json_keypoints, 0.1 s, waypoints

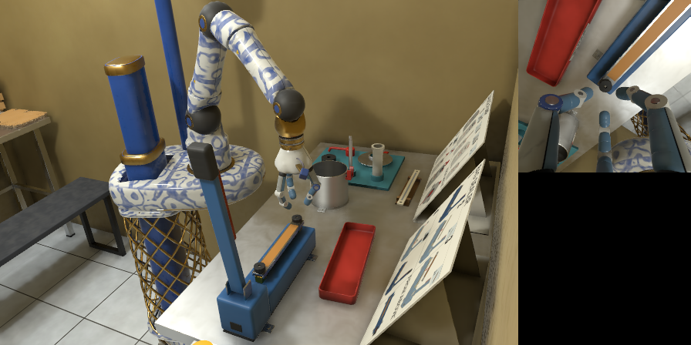R 368 -308 953, 1 0 -100, -99 15 -1, 40, tips 0 -28 147, 24 14 146, -24 14 147. Base. Camera 476 -1286 1533, -17 88 -45, 98 15 -10
{"arm": {"points": [367.6, -307.4, 1072.9, 397.8, -312.5, 953.1, 338.9, -303.3, 952.7], "thumb": [0.0, -27.9, 147.0], "index": [24.1, 13.8, 146.5], "middle": [-24.1, 13.7, 146.5]}, "base": [0.0, 0.0, 0.000]}

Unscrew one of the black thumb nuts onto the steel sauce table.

{"arm": {"points": [367.1, -309.9, 1033.2, 398.0, -315.6, 913.6, 338.7, -307.1, 912.9], "thumb": [0.0, -28.1, 147.0], "index": [25.0, 14.4, 146.9], "middle": [-25.0, 14.4, 147.0]}, "base": [0.6, -0.1, 0.000]}
